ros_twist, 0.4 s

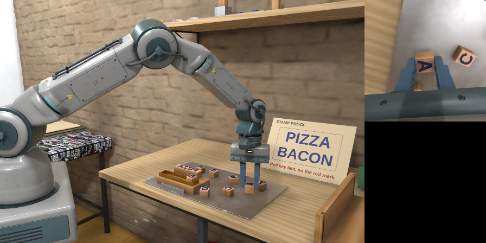R 674 -77 56, 0 -3 -100, -74 67 -1, 27. Base. Camera 143 -803 433, 39 90 -20, 92 -40 -2

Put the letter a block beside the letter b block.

twist: {linear: {x: -0.073, y: 0.067, z: 0.085}, angular: {x: 0.17, y: -0.30, z: -0.87}}
gripper: {position: 0.000}
cmd_vel: {linear: {x: 0.000, y: 0.000}, angular: {z: 0.000}}
